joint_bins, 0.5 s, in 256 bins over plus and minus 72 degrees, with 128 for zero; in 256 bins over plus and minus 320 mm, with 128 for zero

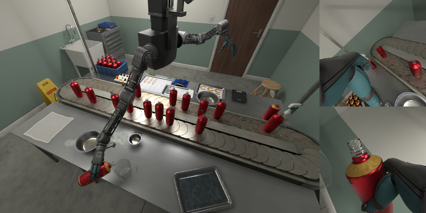R joints -6 30 68 40 -54 26 46, 209 -903 925, 25 -63 -73, 66 -44 61, 70, tips 16 5 124, 21 88 125, 4 91 125, -12 89 122. L joints 3 72 25 131 72 -92 32, 426 387 1349, 0 0 -100, -100 0 0, 96, tips 15 12 123, 21 -106 124, 4 -106 125, -13 -107 122. Torso joints 564. Base. Camera 733 -874 1837, -47 54 -70, 76 65 -1

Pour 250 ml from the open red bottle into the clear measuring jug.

130 123 129 135 126 120 123 147 128 128 128 128 128 128 128 128 128 128 128 128 128 128 128 128 128 128 128 255 128 128 128 128 128 128 128 128 128 128 128 128 128 128 128 128
